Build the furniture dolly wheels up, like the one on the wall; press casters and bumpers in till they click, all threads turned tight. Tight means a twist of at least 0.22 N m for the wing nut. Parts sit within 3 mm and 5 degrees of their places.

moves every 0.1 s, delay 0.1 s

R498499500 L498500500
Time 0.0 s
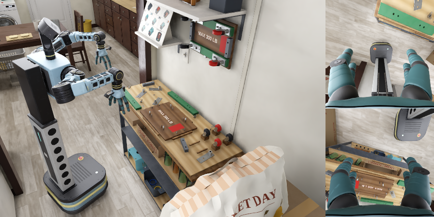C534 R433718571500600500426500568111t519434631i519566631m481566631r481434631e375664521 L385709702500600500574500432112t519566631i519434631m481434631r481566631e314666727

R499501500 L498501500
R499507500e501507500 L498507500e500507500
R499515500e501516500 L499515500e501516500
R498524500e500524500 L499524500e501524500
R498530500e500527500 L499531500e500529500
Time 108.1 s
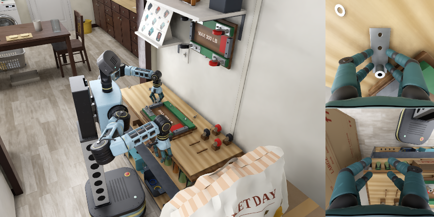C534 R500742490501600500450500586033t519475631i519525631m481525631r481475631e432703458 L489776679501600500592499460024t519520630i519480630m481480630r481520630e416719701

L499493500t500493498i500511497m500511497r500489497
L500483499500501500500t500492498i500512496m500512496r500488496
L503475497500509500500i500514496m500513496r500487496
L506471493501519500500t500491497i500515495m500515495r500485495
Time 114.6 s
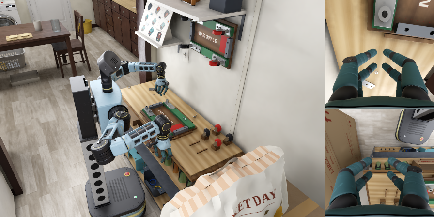C534 R500742490500600500450500586033t519475631i519525631m481525631r481475631e432703458 L496759684500600499421500439011t519514630i519487630m481487630r481512630e424714699

L456513568501491501500
L459514562501491500500
L469512546
L481508528501496500500
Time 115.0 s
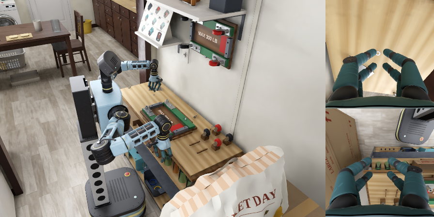C534 R500742490500600500450500586033t519475631i519525631m481525631r481475631e432703458 L482764705500600500427500431013t519515631i519485631m481485631r481515631e408715703

hold
hold
hold
hold
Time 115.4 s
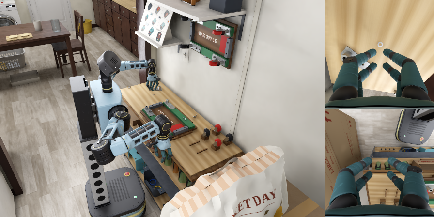C534 R500742490500600500450500586033t519475631i519525631m481525631r481475631e432703457 L479765710500600500429500430013t519515631i519485631m481485631r481515631e403715704

hold
L498508498500490500500
L497517496500481500500
L497525495499477500500
L497526495499480500500
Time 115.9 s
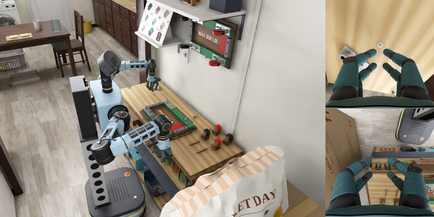C534 R500742490500600500450500586033t519475631i519525631m481525631r481475631e432703458 L479767710500600500435500424013t519515631i519485631m481485631r481515631e403715704

L498521497500487500500
L499515498
hold
hold
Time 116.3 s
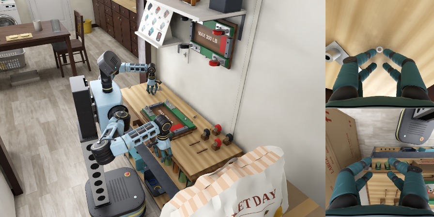C534 R500742490500600500450500586033t519475631i519525631m481525631r481475631e432703458 L479775709499600500449500414013t519515631i519485631m481485631r481515631e403717703

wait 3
L499500500
Lt500494500i500505500m500505500r500495500
L499501500
Lt500494500i500505500m500505500r500494500
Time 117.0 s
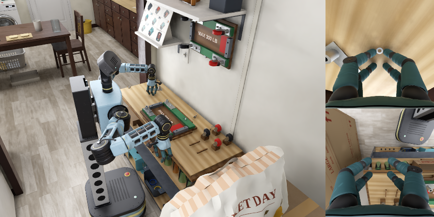C534 R500742490500600500450500586033t519475631i519525631m481525631r481475631e432703458 L479776709500600500450500414012t519514632i519486631m481486631r481514631e403717703

Lt500494500i500505500m500505500r500494500
Lt500494499i500505500m500505500r500494500
Li500505500m500505500
Lt500496498i500504498m500504498r500496498
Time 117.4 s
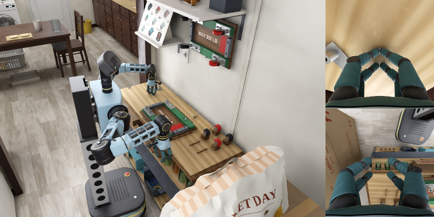C534 R500742490500600500450500586033t519475631i519525631m481525631r481475631e432703457 L479776708500600500450500414000t519507632i519492631m481492631r481507631e403717703

Lt500494497i500509496m500508496r500491496
hold
Lr500492496
hold
L499499500
L499496500
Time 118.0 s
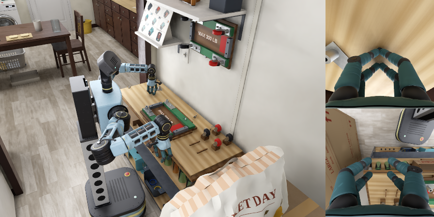C534 R500742490500600500450500586033t519475631i519525631m481525631r481475631e432703458 L479776709500600500450500414000t519507631i519492631m481494631r481506631e403717703

L500492499
L501488496500499500500
L509482483500495500500
L520475463500490500500
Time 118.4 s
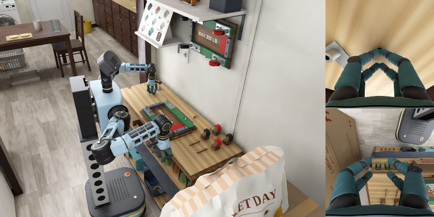C534 R500742490500600500450500586033t519475631i519525631m481525631r481475631e432703458 L479774708500600500450500413000t519507631i519492631m481494631r481506631e403717703

L531471445500486500500
L537470434500483500500
L539472430500482500500
L539474428500482500500
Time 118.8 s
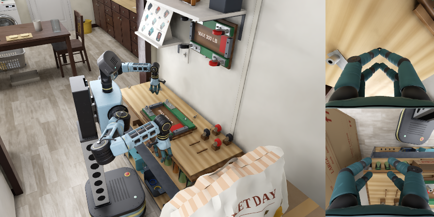C534 R500742490500600500450500586033t519475631i519525631m481525631r481475631e432703458 L487766694499600500462500408000t519507631i519492631m481494631r481506631e411717703

L539478428499482499500e555494482
L540481427499481499500
L539487429499482499500
L537494433500483500500
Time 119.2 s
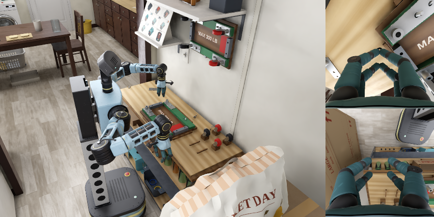C534 R500742490500600500450500586033t519475631i519525631m481525631r481475631e432703458 L500758671500600500481500402000t519507631i519492631m481494631r481506631e429715697

L529501446500486499500
L519507464500490499500
L509509481
L503509493
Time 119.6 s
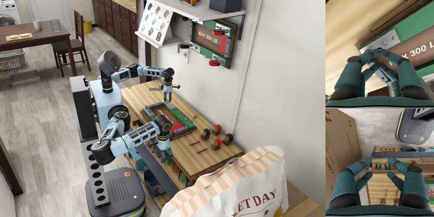C534 R500742489500600500450500586033t519475631i519525631m481525631r481475631e432703458 L510758652499600500498500400000t519507631i519492631m481494631r481506631e444715688

L500506498
hold
hold
L499500501
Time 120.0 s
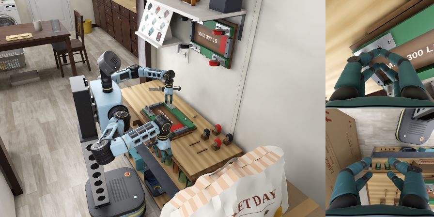C534 R500742490500600500450500586033t519475631i519525631m481525631r481475631e432703458 L511760650500600500500500400000t519507631i519492631m481494631r481506631e445716687

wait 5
L498500501
hold
hold
hold
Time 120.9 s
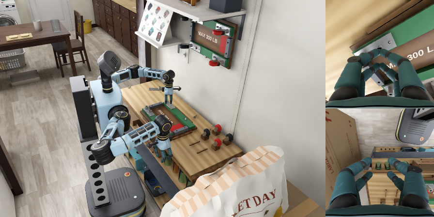C534 R500742490500600500450500586033t519475631i519525631m481525631r481475631e432703458 L511760650500600500500500400000t519507631i519492631m481494631r481506631e445716687

hold
L500501500
L500503499
L500504499
L499504500
L499503500
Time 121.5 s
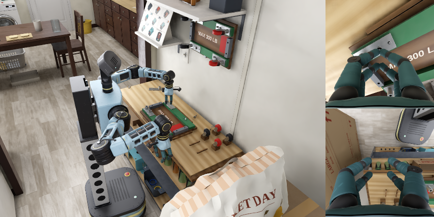C534 R500742490500600500450500586033t519475631i519525631m481525631r481475631e432703458 L512761650500600500500500400000t519507631i519492631m481494631r481506631e445716687

L499503501
L499503501
L499503501
hold
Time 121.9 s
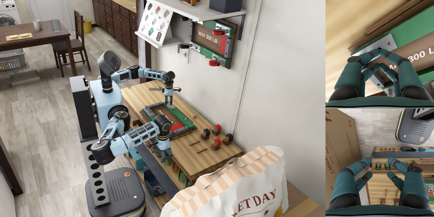C534 R500742490500600500450500586033t519475631i519525631m481525631r481475631e432703458 L512762650500600500500500400000t519507631i519492631m481494631r481506631e445717687

hold
L499501500
hold
hold
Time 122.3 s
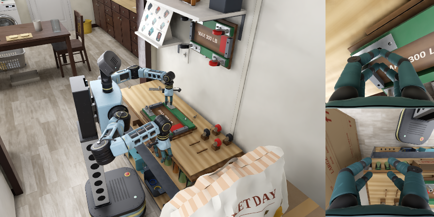C534 R500742490500600500450500586033t519475631i519525631m481525631r481475631e432703458 L512763650500600500500500400000t519507631i519492631m481494631r481506631e445717687

hold
Lt500495498i500507497m500506497r500494497
Lt500500499i500501498m500500499r500500499
Lt500506500i500495499m500494500r500507500
Lt500509500i500493500m500492500r500509500
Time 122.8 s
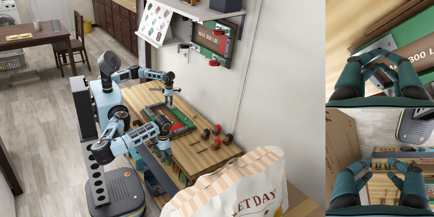C534 R500742490500600500450500586033t519475631i519525631m481525631r481475631e432703458 L512763650500600500500500400000t519507631i519492631m481493631r481507631e445717687

hold
hold
Lt500501500
hold
L498496501
